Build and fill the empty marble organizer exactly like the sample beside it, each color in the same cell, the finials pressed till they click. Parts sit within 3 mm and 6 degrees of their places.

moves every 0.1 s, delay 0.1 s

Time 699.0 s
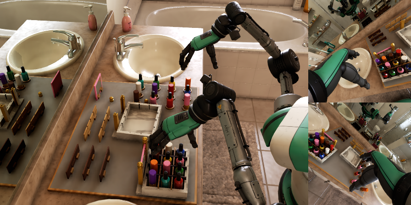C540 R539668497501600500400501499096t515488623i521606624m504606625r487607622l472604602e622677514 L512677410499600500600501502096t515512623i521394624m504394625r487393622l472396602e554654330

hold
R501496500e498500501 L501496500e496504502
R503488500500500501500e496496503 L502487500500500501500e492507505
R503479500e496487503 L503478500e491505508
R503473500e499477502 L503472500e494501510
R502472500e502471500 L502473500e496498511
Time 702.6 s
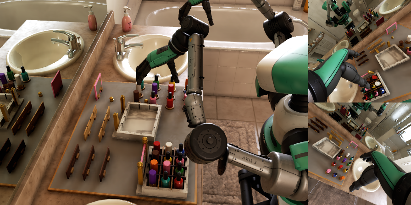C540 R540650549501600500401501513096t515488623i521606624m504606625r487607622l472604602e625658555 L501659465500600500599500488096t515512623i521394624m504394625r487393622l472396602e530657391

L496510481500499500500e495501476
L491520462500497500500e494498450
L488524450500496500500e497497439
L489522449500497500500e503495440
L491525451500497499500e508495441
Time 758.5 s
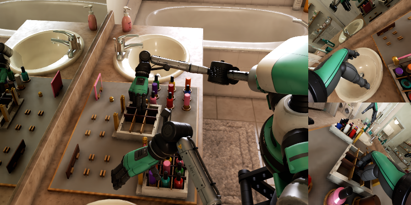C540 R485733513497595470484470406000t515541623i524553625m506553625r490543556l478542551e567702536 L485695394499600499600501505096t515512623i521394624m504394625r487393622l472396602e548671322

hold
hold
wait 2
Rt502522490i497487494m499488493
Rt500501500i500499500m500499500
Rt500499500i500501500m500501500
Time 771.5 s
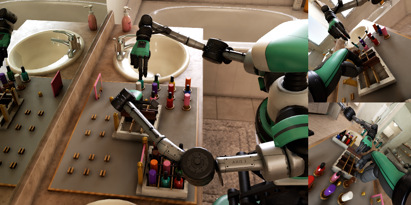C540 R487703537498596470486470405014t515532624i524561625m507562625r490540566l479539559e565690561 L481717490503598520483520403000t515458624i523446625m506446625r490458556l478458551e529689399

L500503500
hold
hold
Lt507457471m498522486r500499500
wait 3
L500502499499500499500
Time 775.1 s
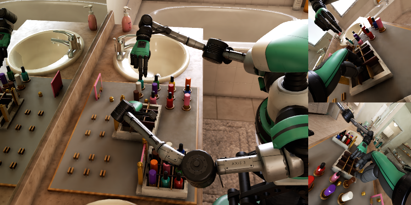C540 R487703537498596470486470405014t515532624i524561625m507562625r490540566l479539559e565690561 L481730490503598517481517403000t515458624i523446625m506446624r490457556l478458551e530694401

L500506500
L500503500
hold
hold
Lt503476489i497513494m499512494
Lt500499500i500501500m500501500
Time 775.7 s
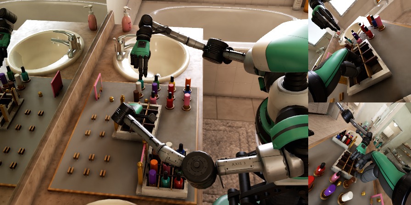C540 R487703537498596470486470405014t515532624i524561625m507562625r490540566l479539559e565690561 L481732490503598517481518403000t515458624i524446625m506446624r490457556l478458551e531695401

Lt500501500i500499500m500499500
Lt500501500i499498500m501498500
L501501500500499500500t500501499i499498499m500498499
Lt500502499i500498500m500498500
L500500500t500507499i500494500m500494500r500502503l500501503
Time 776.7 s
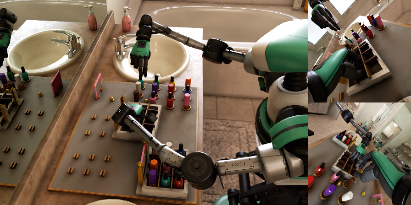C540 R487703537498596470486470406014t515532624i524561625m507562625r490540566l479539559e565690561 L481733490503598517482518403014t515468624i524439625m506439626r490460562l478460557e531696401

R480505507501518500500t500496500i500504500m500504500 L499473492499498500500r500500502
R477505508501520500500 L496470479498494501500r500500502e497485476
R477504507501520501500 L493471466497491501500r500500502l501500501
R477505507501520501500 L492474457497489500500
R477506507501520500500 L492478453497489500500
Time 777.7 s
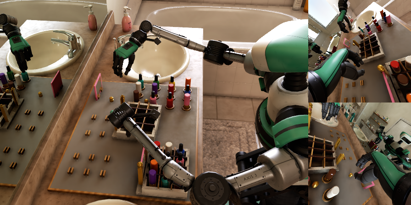C540 R463709545481596481429473435022t515529624i524565625m507566625r490540566l479539559e566692561 L473709455498600509513509401014t515468624i524439625m506439626r490460566l479460559e533685374

R476504507501520500500 L490480453496489499500
R476505507501520500500 L490481453496489499500
R476506507501520500500 L491482456497489499500
R476505507501520500500 L492484461497490499500e510490484
R476505507500520500500 L494488468497492499500e508491488
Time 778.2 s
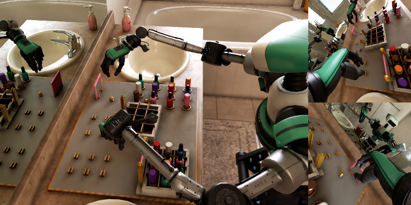C540 R450712549477597490411475463022t515529624i524565625m507566625r490540566l479539559e563692559 L469699430499600503532503405014t515468624i524439625m506439626r490460566l479460559e538680362

R476505507500520500500 L495491476498495500500e505492492
R476506507501520500500 L497494486499497500500
R475505507501520500500
R476505507501519500500
R479505506501517500500
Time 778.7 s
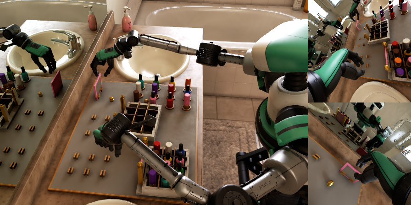C540 R437714553475597499403475496022t515529624i524565625m507566625r490540566l479539559e556689551 L467696421499600500539501408014t515468624i524439625m506439626r490460566l479460559e541677358

R485503504501513500500
R493501502
hold
hold
hold
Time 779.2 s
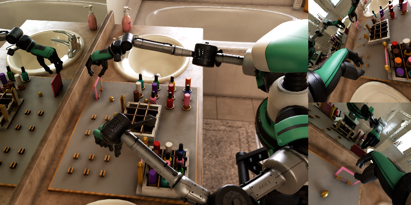C540 R432716555475597503404475510022t515529624i524565625m507566625r490540566l479539559e551685544 L467696422499600500539500408014t515468624i524439625m506439626r490460566l479460559e541677358

hold
R501510500
R501520500t500503500i500497500m500497500
R501523501500500499500t500505500i500495500m500495500
R501519501t500505500i500495500m500495500
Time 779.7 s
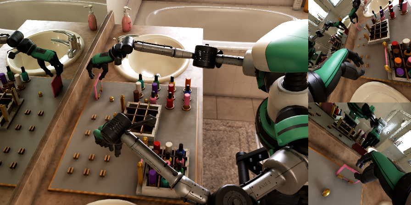C540 R432721555476597504404475510019t515530624i524563625m507564625r490540566l479539559e551687544 L467696422499600500539501408014t515468624i524439625m506439626r490460566l479460559e541677358

R501513500t500504500i500494500m500494500
R501509499t500504500i500494500m500494500
R500503500t500504500i500494500m500494500
Rt500504500i499494500m500494500
Rt500501500i499497500m500499500
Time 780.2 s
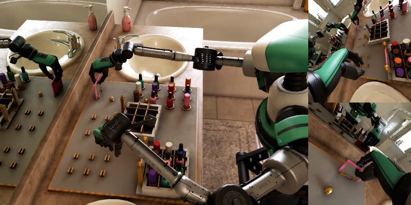C540 R433726555476597504403476510004t515536625i524555626m507555626r490540566l479539559e551690543 L467696422499600500539501408014t515468624i524439625m506439626r490460566l479460559e541677358

Rt502519493i497491496m499492495r500500499l500500499
Rt505536481i496483491m498484490r500500497l500500497
Rt507546469i495477486m498478485
Rt507544471i493477487r500500497l501500497
Rt507544471i491476487m498477485r500500497
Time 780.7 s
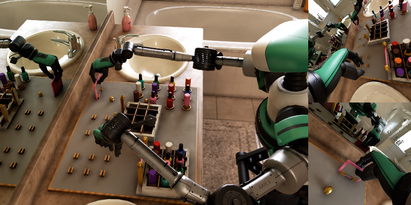C540 R433726555476597504403476510000t516539623i525554625m506554625r490540563l479539556e551689543 L467696422499600500539500408014t515468624i524439625m506439626r490460566l479460559e541677358

Ri493475487r500500497l500500498
Ri493474486r500500497l500500498
hold
Rr500501497l500501498
hold
hold
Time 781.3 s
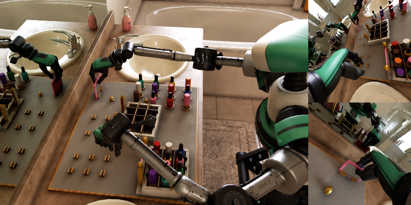C540 R433726555476597504403476510000t515539623i524554626m506554625r491540558l479540553e551689543 L467696422499600500539501408014t515468624i524439625m506439626r490460566l479460559e541677358

Rr499501499l500501499
hold
hold
R500498500r500501499
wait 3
R501489499
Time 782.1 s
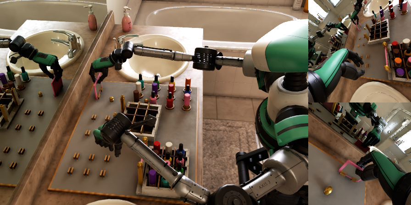C540 R433726555476597504403476510000t515539623i524554626m506554625r490542556l478541551e551689543 L467696422499600500539501408014t515468624i524439625m506439626r490460566l479460559e541677358

R502478497
R508471487500501500500e508495516
R515472475
R522475465500501500500
R524476461500501500500
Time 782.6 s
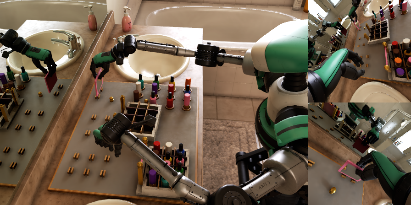C540 R436715548476597504404476511000t515539623i524553625m506554625r490542556l478541551e554688549 L467696422499600500539500408014t515468624i524439625m506439626r490460566l479460559e541677358

R525479458500502500500
R525479457
R526480457499501499500
R526480457499501499500
R526481457500501499500e498495498
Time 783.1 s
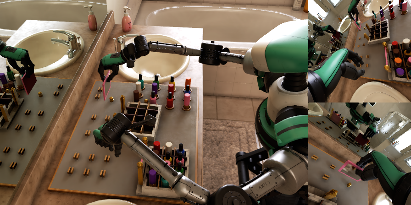C540 R449704527476597504404475514000t515539623i524553625m506554625r490542556l478541551e559690555 L467696422499600500539501408014t515468624i524439625m506439626r490460566l479460559e541677358

R525482458500501499500e496494496
R523486461500501499500e495496494
R520493466500501499500e494499493
R513502477
R506509488
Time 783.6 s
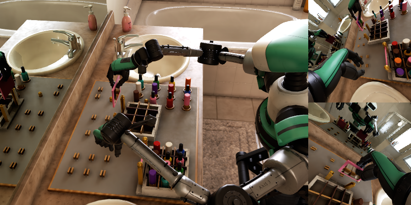C540 R461697507476597505404475516000t515539623i524553625m506554625r490542556l478541551e557688553 L467696422499600500539501408014t515468624i524439625m506439626r490460566l479460559e541677358

R502508496
R501502499
hold
Rt506543472i493474485r500501500
hold
hold
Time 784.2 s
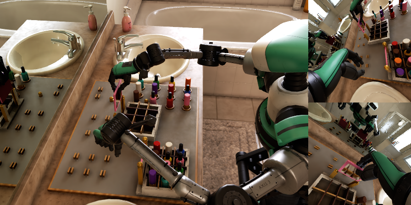C540 R462700505476597505404476516000t515539623i524553625m506554625r490543556l478541551e557690552 L467696422499600500539501408014t515468624i524439625m506439626r490460566l479460559e541677358

R500502500499501499500
R500504500499501497500
hold
hold
R501499500
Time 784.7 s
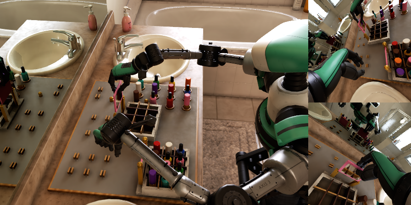C540 R462701505479598504404479517000t515539623i523553625m506554625r490543556l478541551e557690552 L467696422499600500539501408014t515468624i524439625m506439626r490460566l479460559e541677358

hold
hold
R500500500
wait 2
R500501500
R500503500
R501504500
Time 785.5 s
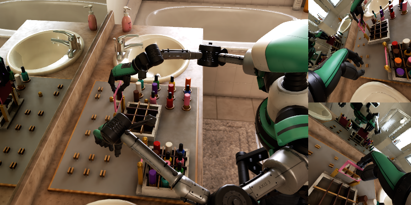C540 R462702505479598504404479517000t515539623i523553625m506554625r490543556l478541551e557690552 L467696422499600500539501408014t515468624i524439625m506439626r490460566l479460559e541677358

R501503501
R500502500
R500502500
hold
hold
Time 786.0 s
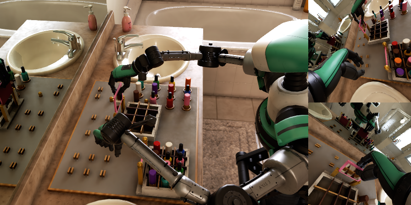C540 R462704505479598505404479517000t515539623i523553625m506554625r490543556l478541551e557691552 L467696422499600500539501408014t515468624i524439625m506439626r490460566l479460559e541677358

hold
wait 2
R501511500499500500500
R500522500499499500500
R500529500
R500528499
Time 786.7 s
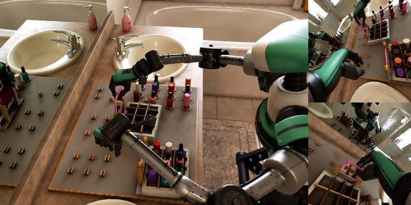C540 R462710505479598503404479516000t515539623i523553625m506554625r490543556l478541551e558693552 L467696422499600500539501408014t515468624i524439625m506439626r490460566l479460559e541677358

R501526500
R501521500e504506502
R501516500
R500512500
R500509500
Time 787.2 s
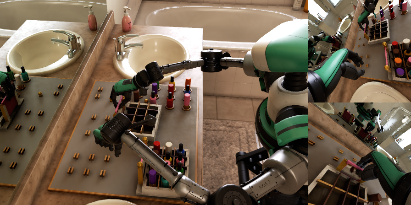C540 R462721505479598503404479516000t515539623i523553625m506554625r490543556l478541551e561698553 L467696422499600500539501408014t515468624i524439625m506439626r490460566l479460559e541677358

R500505500
hold
R501500500
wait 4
Rt504534482i495479490m499482490
Rt501512496i498493497m500494497
Rt500499500i500501500m501500500
Rt500499500i500501500m500501500
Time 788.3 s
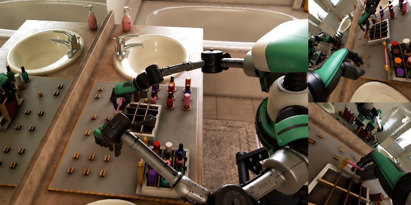C540 R462723505479598503404479516000t515539624i524554626m506554625r490543556l478541551e561699553 L467696422499600500539501408014t515468624i524439625m506439626r490460566l479460559e541677358

Rt500499500i500502500m500502500
Rt500499499
Rt500495499i500506499m500505499r500499501l500499501
Rt500493500i500506500m500506500r500498504l500499504
Rt500496501i500505500r500499503l500499503
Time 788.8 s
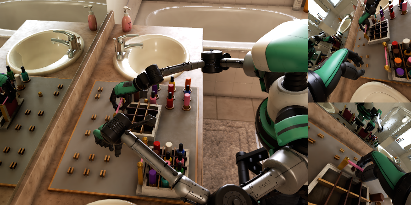C540 R462724505479598503404479516007t515535623i523558625m506558625r490543556l478541551e561699553 L467696422499600500539501408014t515468624i524439625m506439626r490460566l479460559e541677358

Rr500499506l501499506
R500497500r500499505
R500488500r500499505
R499477501t500498500i500503500m500503500r500500502
R497467508500501498500t500493500i500507500m500507500r500500502l500500501
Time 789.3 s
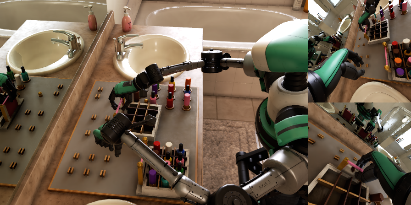C540 R462722505479598503404479516016t515531624i523562625m506562625r490540564l479539559e561698553 L467696422499600500539500408014t515468624i524439625m506439626r490460566l479460559e541677358

R494466517500502497500r500500501
R488476531499502496500
R484492543499502495500
R482505549499502495500e501491505 L500500500
R482513548499502496500
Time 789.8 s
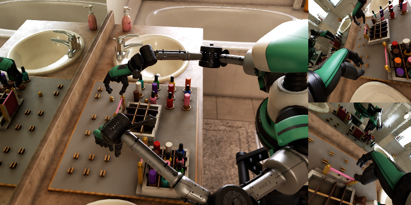C540 R458710517485599503403485519030t514524624i524569625m506569625r490540566l479539559e559692553 L467696422499600500539501408014t515468624i524439625m506439626r490460566l479460559e541677358

R483520545500503496500
R484525539500503496500
R488530529500502496500
R492532520499502497500
R496527510500501498500
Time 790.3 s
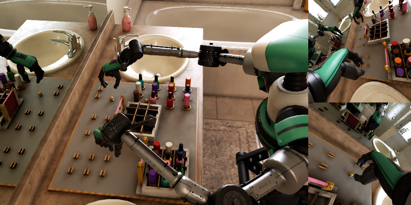C540 R449721539494600502403493523030t514524624i524569625m506569625r490540566l479539559e558691552 L467696422499600500539501408014t515468624i524439625m506439626r490460566l479460559e541677358

R499520504
R500510501
hold
hold
hold
hold
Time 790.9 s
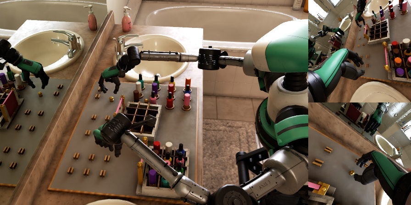C540 R448730542496600502403495524030t514524624i524569625m506569625r490540566l479539559e557694551 L467696422499600500539501408014t515468624i524439625m506439626r490460566l479460559e541677358

R500511499
R500521499499500500500
R500524500
R500518500t501503500i500497500m500497500
R500513500t501505500i500495500m500495500
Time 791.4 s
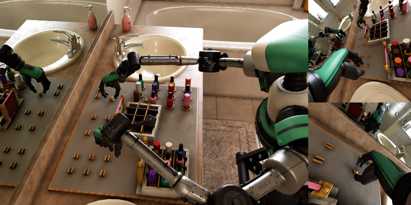C540 R448737541496600501403496524030t514524624i524569625m506569625r490540566l479539559e558696551 L467696422499600500539500408014t515468624i524439625m506439626r490460566l479460559e541677358

R500508500i500495500m500495500
Rt500504500i500495500m500494500
Rt500504500i500495500m500494500
Ri500495500m500494500
Rt500504500i500494500m500494500
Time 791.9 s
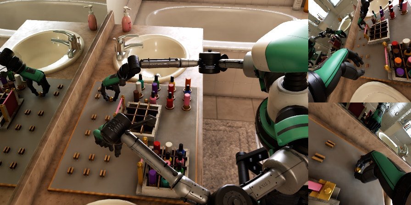C540 R448740541496600501403495524014t515531624i524561626m506560626r490540566l479539559e558698550 L467696422499600500539501408014t515468624i524439625m506439626r490460566l479460559e541677358

Rt500502500i500494500m500494500
Ri500499499m500498499
Rt500507498i499498499m500498498r500500499l500500499
Rt501512496i499497498m500496497r500500497l500500497
Rt501513496i499495498m499495497l501500497
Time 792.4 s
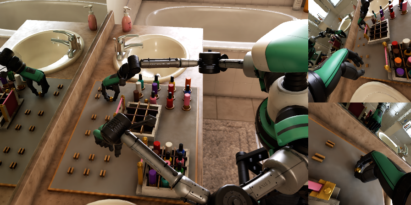C540 R448740541496600501403495524011t515532624i524558626m507557626r490540565l478539559e558698550 L467696422499600500539501408014t515468624i524439625m506439626r490460566l479460559e541677358

Rt501511497m499494497r500500497
Rr500500497l501501498
Rr500500497l500500498
Rr500500497l500500498
Rr500500497l500500498
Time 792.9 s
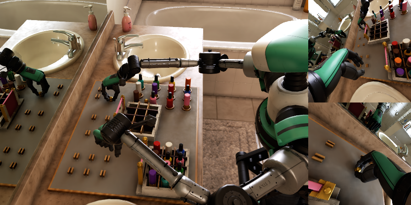C540 R448740541496600501403495524009t516533624i524558625m506557625r490540561l479540555e558698550 L467696422499600500539501408014t515468624i524439625m506439626r490460566l479460559e541677358

hold
Rm500495498r500501498l500501498
R501498499
R501490499
R501480499t500510497r499501499l500501499e499490504
R505470493
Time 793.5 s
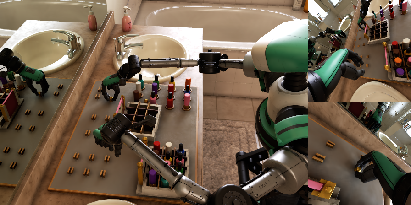C540 R448739541496600502403496524009t516533624i524558625m506557625r491541557l479541552e558698550 L467696422499600500539500408014t515468624i524439625m506439626r490460566l479460559e541677358

R511466486500499500500
R517464479500497500500r500502499
R520463474500497500500
R521465472500497499500
R522468471500497499500
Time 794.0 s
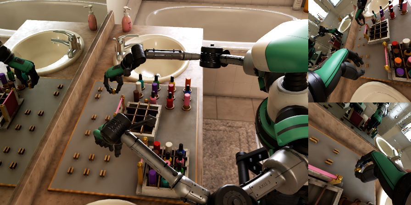C540 R454722533495600502402495521009t515533624i524558625m506557625r490543556l478542551e560693555 L467696422499600500539501408014t515468624i524439625m506439626r490460566l479460559e541677358

R521473473
R518480476500498500500
R512493483
R507505491500499499500
hold
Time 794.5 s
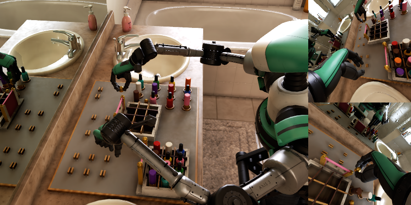C540 R464711521495600502402495518009t515533624i524558625m506557625r490543556l478542551e561691556 L467696421499600500539501408014t515468624i524439625m506439626r490460566l479460559e541677358

R500503499
hold
hold
hold
R500502500
R499505500
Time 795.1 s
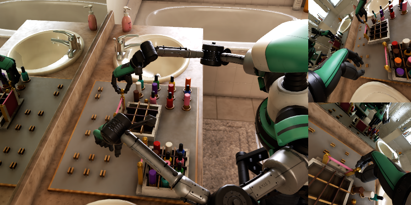C540 R465713520496600502402496517009t515533624i524558625m506557625r490543556l478542551e561692556 L467696422499600500539501408014t515468624i524439625m506439626r490460566l479460559e541677358

R500505500e501499502
R500504499
R500502500
R500502500
hold
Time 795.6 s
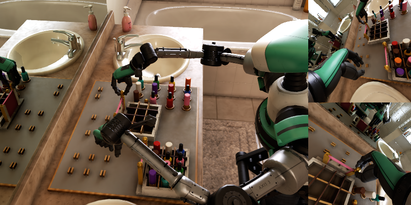C540 R464715519496600502402496517009t515533624i524558625m506557625r490543556l478542551e561692557 L467696422499600500539501408014t515468624i524439625m506439626r490460566l479460559e541677358

hold
hold
hold
hold
R500501500
R500504500
